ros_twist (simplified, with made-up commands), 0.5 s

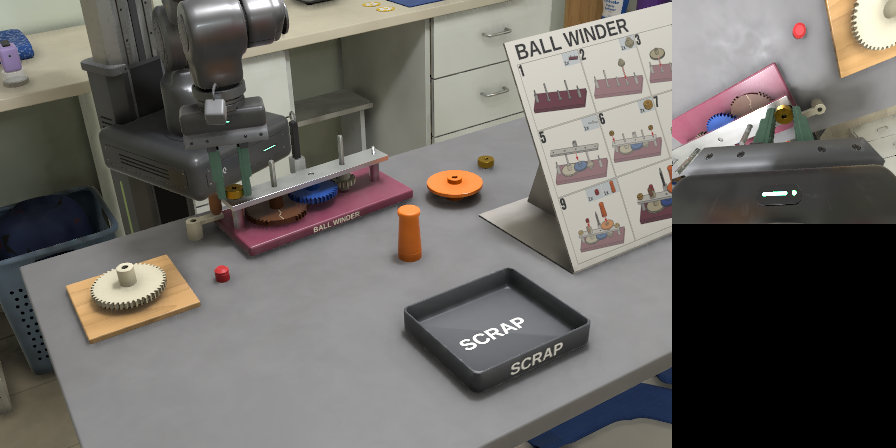R 433 -267 82, 0 0 -100, -65 -76 0, 24. Camera 1176 -895 543, -58 65 -48, 77 63 -7

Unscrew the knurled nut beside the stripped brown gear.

twist: {linear: {x: 0.000, y: 0.000, z: 0.001}, angular: {x: 0.00, y: 0.00, z: 0.02}}
gripper: {position: 0.039}
